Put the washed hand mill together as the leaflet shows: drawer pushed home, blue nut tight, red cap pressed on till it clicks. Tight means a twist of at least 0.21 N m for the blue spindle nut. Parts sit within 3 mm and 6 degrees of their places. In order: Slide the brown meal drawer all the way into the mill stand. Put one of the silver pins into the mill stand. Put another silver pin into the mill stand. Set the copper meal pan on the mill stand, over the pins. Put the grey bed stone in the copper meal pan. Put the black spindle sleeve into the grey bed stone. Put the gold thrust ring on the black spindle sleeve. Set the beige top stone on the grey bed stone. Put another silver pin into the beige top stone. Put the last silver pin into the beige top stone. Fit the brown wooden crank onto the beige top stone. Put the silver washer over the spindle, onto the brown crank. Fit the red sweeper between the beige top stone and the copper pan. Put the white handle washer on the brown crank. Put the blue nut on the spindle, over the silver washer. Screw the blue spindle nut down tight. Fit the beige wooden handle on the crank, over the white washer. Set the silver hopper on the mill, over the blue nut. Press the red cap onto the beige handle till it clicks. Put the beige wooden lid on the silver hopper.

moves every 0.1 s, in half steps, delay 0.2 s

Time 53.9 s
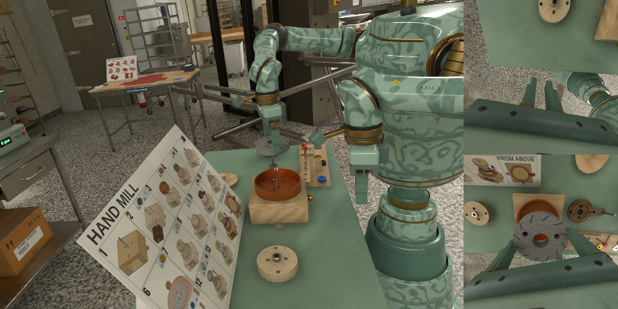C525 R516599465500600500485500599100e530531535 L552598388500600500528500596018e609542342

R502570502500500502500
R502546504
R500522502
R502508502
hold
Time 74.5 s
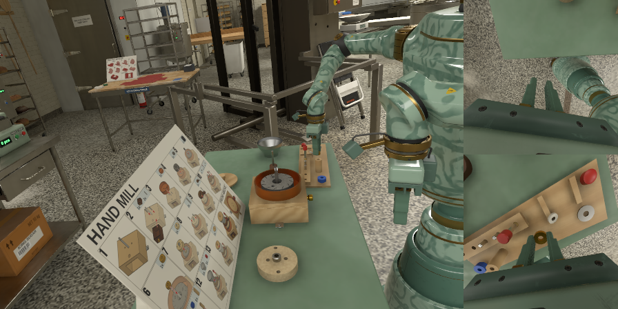C525 R562641537500600500545500589024e603551585 L563598369500600500539500592018e614542317

R451434422500524498500
R442452410500526498500
R440462407500528500500
R442468404500530502500
R442468404500528502500
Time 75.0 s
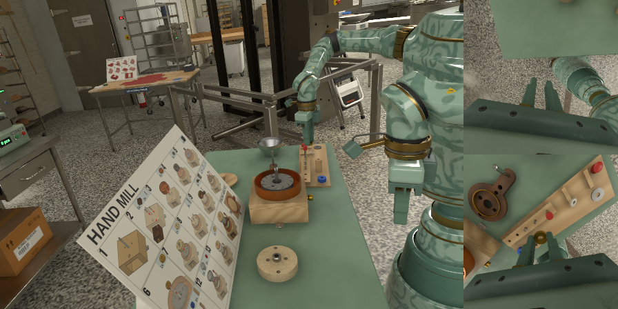C525 R551623519500600500561500579024e591545578 L563599369500600500539500592018e614542317

R440470405498528502500
R440470405498528500500
R438470403498530500500
R440468405500530502500
R440468405500530502500
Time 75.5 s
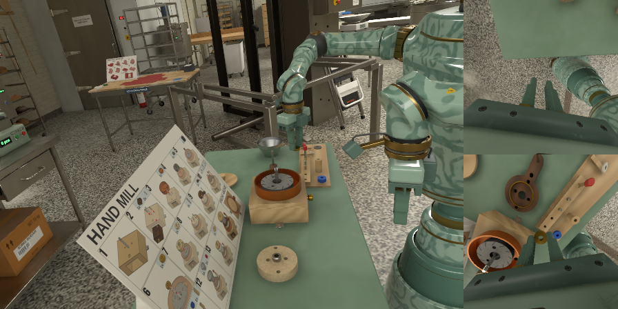C525 R535615494501600500580499560024e571543558 L563598369500600500539500592018e614542317

R440468407500528502500
R442472412500526502500
R449476424500522504500
R464490446498516504500
R479506469498510502500
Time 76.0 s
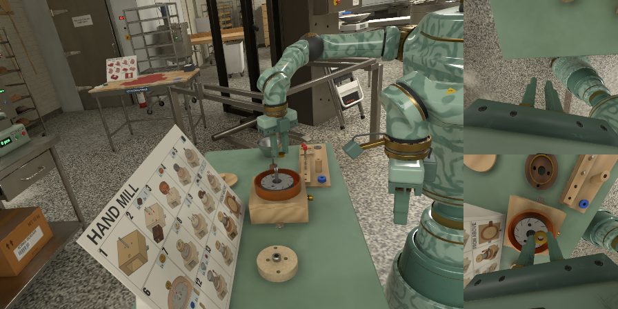C525 R520607470501600500592499538024e559541532 L563598369500600500539500592018e614542317

R492512490
hold
R500502502
hold
hold
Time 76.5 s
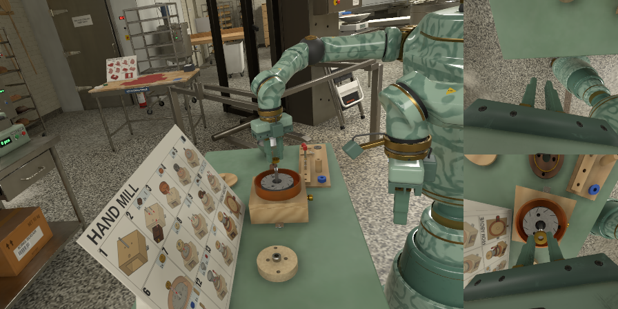C525 R516608464500600500595500532024e557543523 L563598369500600500539500592018e614542317

hold
hold
hold
R500498502
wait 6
R504510498
R504520498
R504522498
R500516500
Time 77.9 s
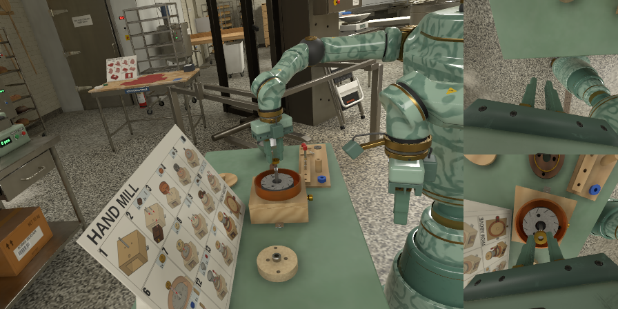C525 R516609464500600500595500532024e557543523 L563598369500600500539500592018e614542317

R500514500
R502514500
hold
R500502500
hold
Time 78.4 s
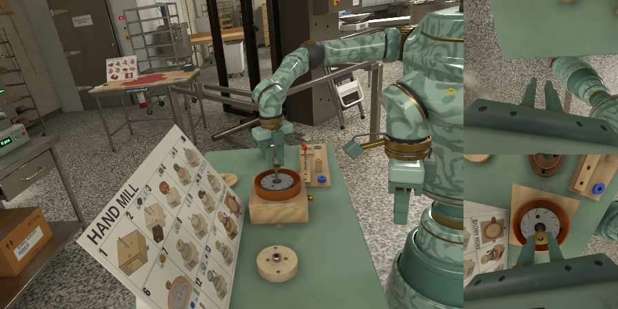C525 R516614463500600500595500532024e557546522 L563598369500600500539500592018e614542317

hold
R502514500
R502530500
R502542500
R502546500
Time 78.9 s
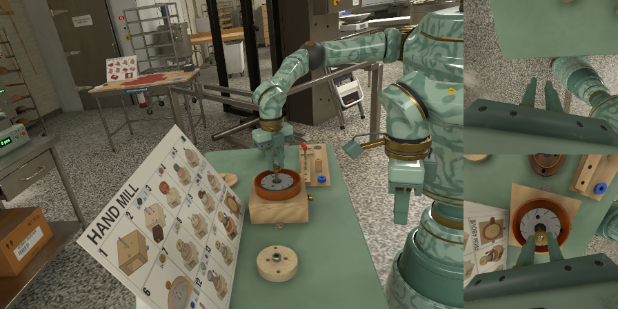C525 R516617463500600500595500532024e557548522 L563598369500600500539500592018e614542317

R502538500
R502526500
hold
R502502502
hold
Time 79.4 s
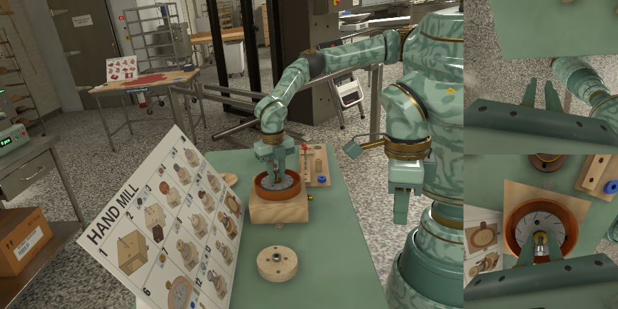C525 R516625463500600500595500532024e557553521 L563598369500600500539500592018e614542317

hold
R502500500502500500515
hold
hold
hold
hold
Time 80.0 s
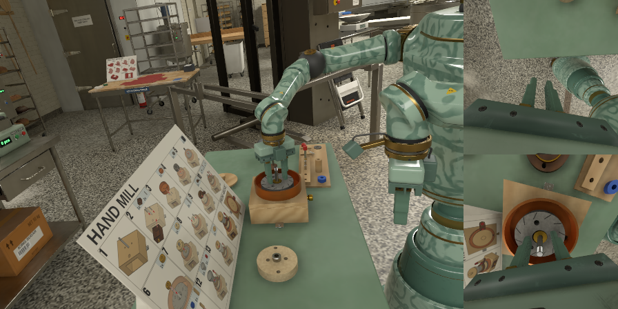C525 R516626463500600500595500532039e557553520 L563598369500600500539500592018e614542317

hold
R500476500 L484510509500500500540
R500450500 L465524522500502500540
R498420502 L439540535500502500540
R500402504 L422548543500502500540
R509390512 L414554548500502502540
R519396527 L412556550502502502540
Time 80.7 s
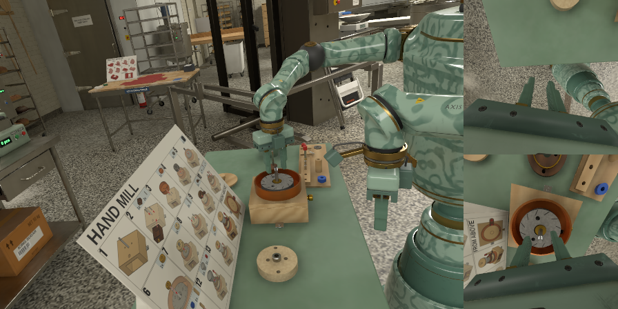C525 R516614464499600500595500532039e557547522 L554605374500600500540500592041e605541320

R536420554 L412556550502502502540
R551450578 L410556550500504502516
R560478593 L410556550
R564498599500498498500 L410558550500502504500
R566508599 L412556550502502504500
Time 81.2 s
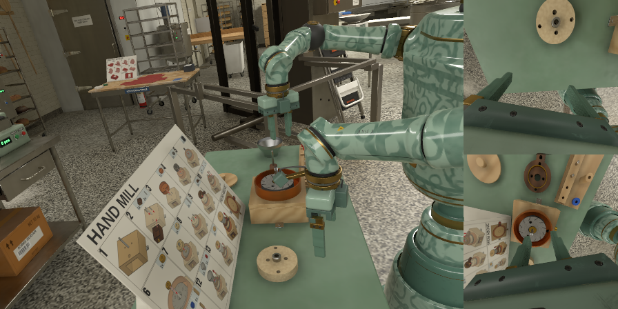C525 R524594476499600500595501533039e561533535 L531619387501600500542500591110e582545335

R566508597 L414554548e446536582
R566508597 L428546539500502504500
R566508599500498498500 L445534530
R566510599 L467520517500502502500
R566508597 L480510509
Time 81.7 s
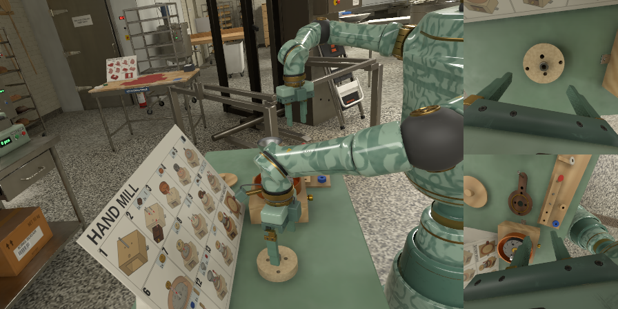C525 R541595501499600500594501534039e575532562 L510633399500600500544500590110e566554356

R566508597
R564510597502498498500 L498500502
R562510591
R556508582
R543506562
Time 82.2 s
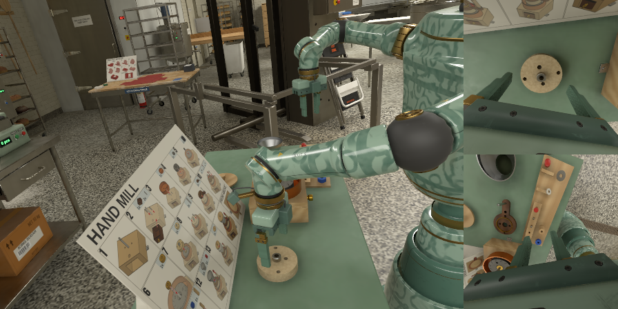C525 R557598527499600500594501535039e599536582 L507635400500600500544500590110e564557361

R528504541500498498500
R513502519
hold
R502500502
hold
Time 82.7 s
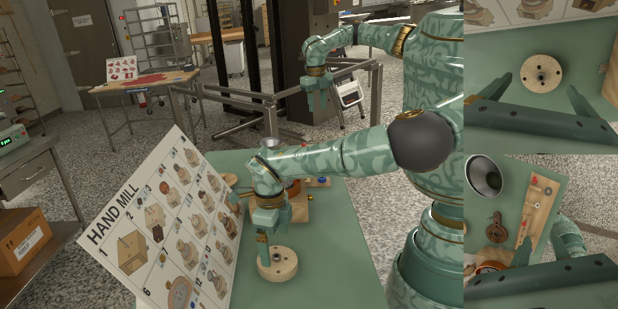C525 R565599538500600499593501536039e617542590 L506635400500600500544500590110e564557361

hold
hold
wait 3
L502516502
L502536504
L502550502
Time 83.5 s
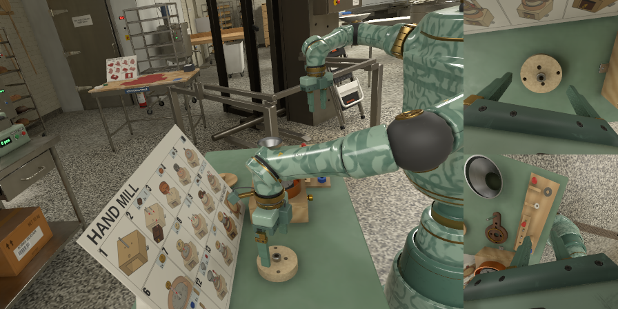C525 R565599539500600500593500536039e617542590 L506635400500600500544500590110e564557361

L500550500
L500540500
L500528500
L502514500
hold
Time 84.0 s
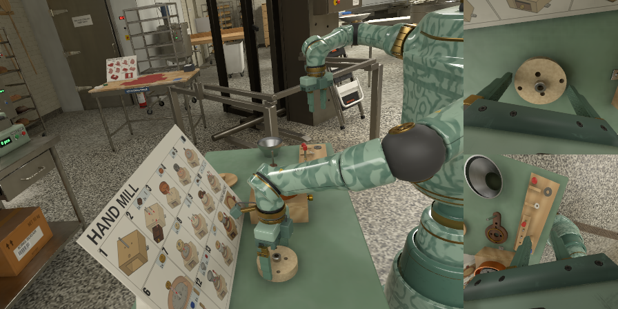C525 R565599539500600500593500536039e617542590 L506646401500600500544500590110e564564365

hold
L500498498500500502478
hold
hold
hold
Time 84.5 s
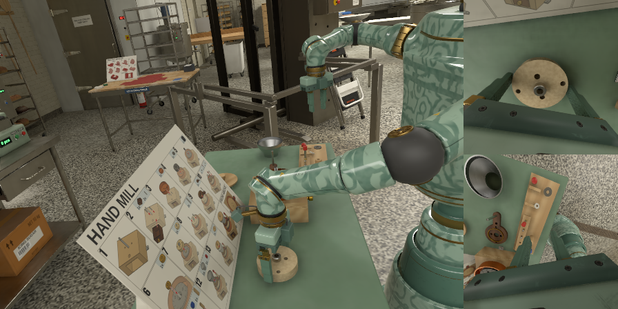C525 R565599539500600500593500536039e617542590 L507648401499600500544500590099e564565365

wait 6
L500476504
L501454512
L504432540
L511424570500502500500e485454519
L514422591500504500500e479452535
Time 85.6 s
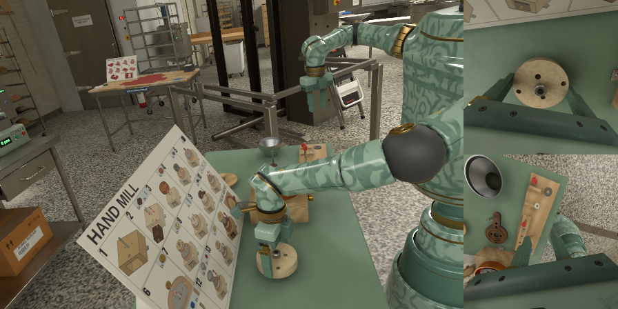C525 R565599538500600500593500536039e617542590 L506644402499600500544500590099e564563364

L514428597500506500500e478458547
L514432601e480462555
L514432599502504500500e483462559
L516432599502504500500
L516432599500504500500
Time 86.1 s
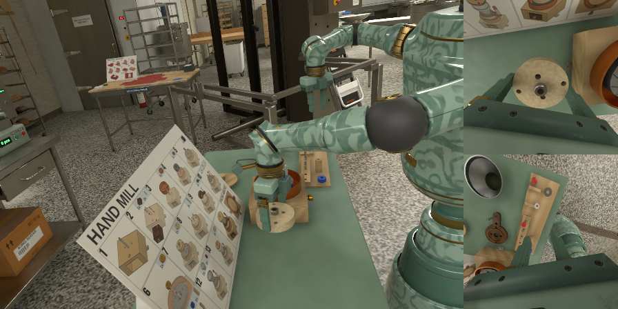C525 R565599539500600500593500536039e617542590 L510626423499600500547500588099e559552373

L514432597500504500500
L514434597500504500500
L516436597500504500500
L516444591500504500500
L511478570
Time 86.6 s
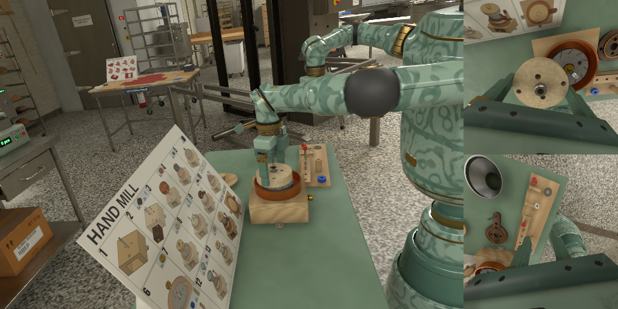C525 R565599539500600500593500536039e616542590 L514610449499600500550500587099e557543391

L506512544502502502500
L503524518
L502514504
L502504500500500500500
hold
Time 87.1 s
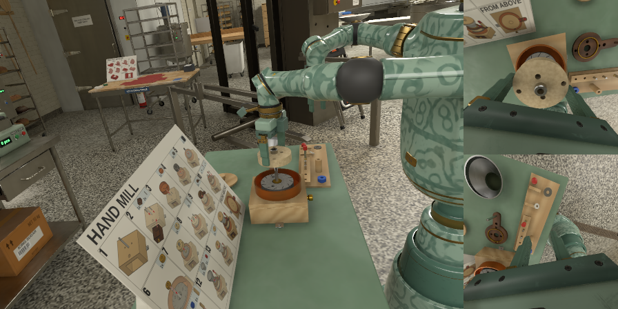C525 R565599539500600500593500536039e617542590 L516606465499600501552500585099e557543405

hold
L502498498
hold
hold
hold
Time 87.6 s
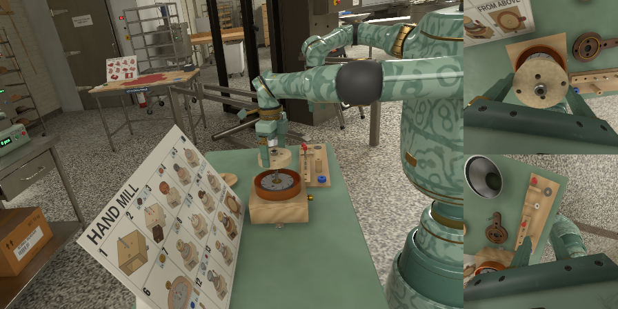C525 R565599539500600500593500536039e617542590 L516608465499600501552500585099e557543405

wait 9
L502496500
hold
hold
L504506500
L504516500500502500500
L502518498
L502512498
L502510500
